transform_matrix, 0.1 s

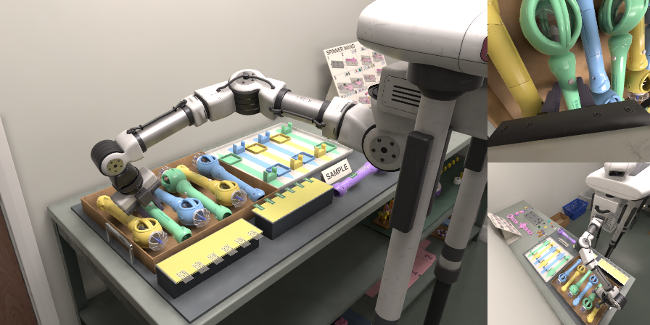R 698 324 45, 8 -45 -89, -2 -89 45, 30. Base. Camera -133 776 663, 65 -61 -46, -68 -73 0
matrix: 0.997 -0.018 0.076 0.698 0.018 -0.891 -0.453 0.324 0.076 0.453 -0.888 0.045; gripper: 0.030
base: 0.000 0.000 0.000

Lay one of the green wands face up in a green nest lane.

matrix: 0.997 -0.018 0.075 0.698 0.018 -0.891 -0.453 0.324 0.075 0.453 -0.888 0.059; gripper: 0.018
